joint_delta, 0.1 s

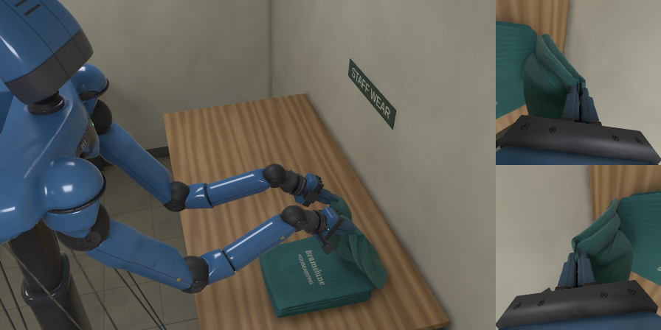R joints -16 31 76 -5 -48 -79, 779 -33 289, 83 17 -53, -53 -2 -85, 8. L joints -10 28 81 -3 -51 -82, 774 99 291, 84 -12 -53, 53 1 85, 8. Torso joints 781. Base. Camera 297 -1042 1389, 14 78 -61, 98 -20 -3

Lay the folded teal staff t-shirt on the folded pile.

R496471528496498506497 L497470527497503504497 B500500500
